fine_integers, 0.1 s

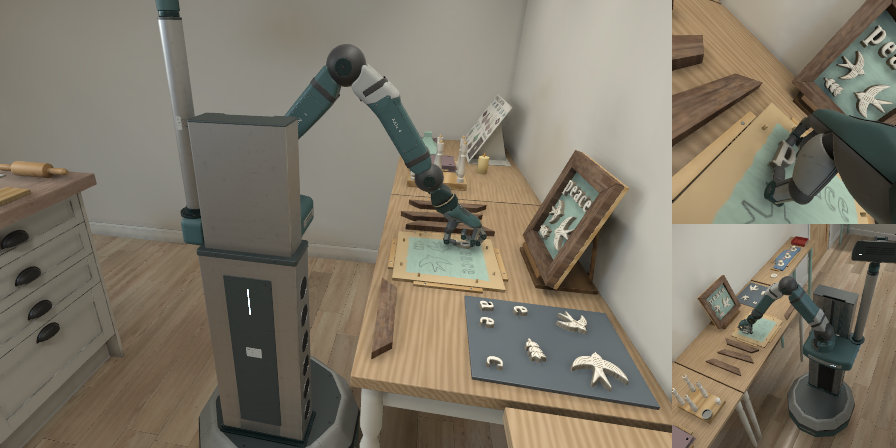R 99 -550 868, 2 0 -100, 2 -100 0, 22, tips 16 22 106, 17 72 107, 6 45 63. Base. Camera -1010 -415 1432, 89 19 -42, 21 -98 1
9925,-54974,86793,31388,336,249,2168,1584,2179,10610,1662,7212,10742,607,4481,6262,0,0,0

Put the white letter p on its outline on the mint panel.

9923,-54980,86483,31391,338,212,2121,1584,2079,10610,1662,7312,10742,608,4487,6260,-5,0,-3
